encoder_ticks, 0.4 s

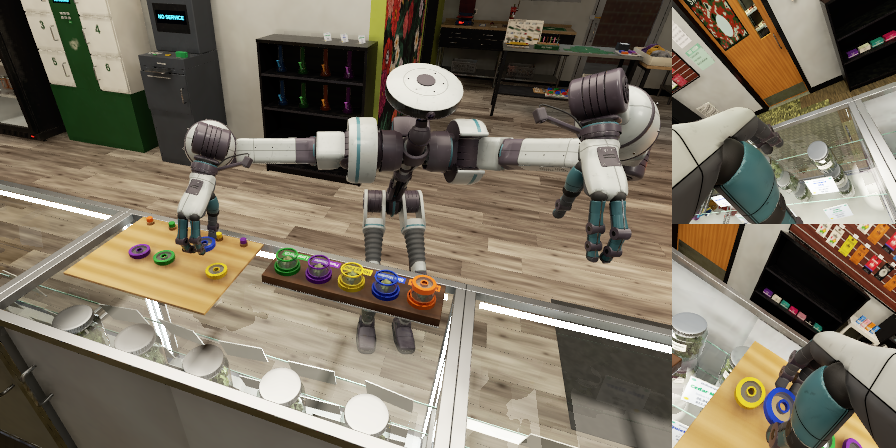R joints -3 87 65 110 74 -84 34, 626 -618 85, 2 -1 -100, 94 -33 2, 45, tips 21 22 153, 34 88 154, 8 88 154. L joints 146 39 -73 87 76 -95 45, 832 172 264, 0 0 -100, -100 0 0, 119, tips 22 14 152, 30 -130 154, 6 -130 154. Torso joints 282. Base. Camera 1462 -301 678, -84 2 -54, 1 100 2
2012,3040,2785,3295,2888,1095,2439,45,21,22,153,34,88,154,8,88,154,3708,2487,1215,3034,2916,968,2565,119,22,14,152,30,-130,154,6,-130,154,282,0,0,2048

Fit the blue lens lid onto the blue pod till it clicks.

2014,3139,2751,3357,2903,1101,2597,30,24,49,148,33,75,151,8,74,150,3707,2488,1215,3034,2916,968,2566,119,21,14,152,30,-130,154,6,-130,154,282,0,0,2048
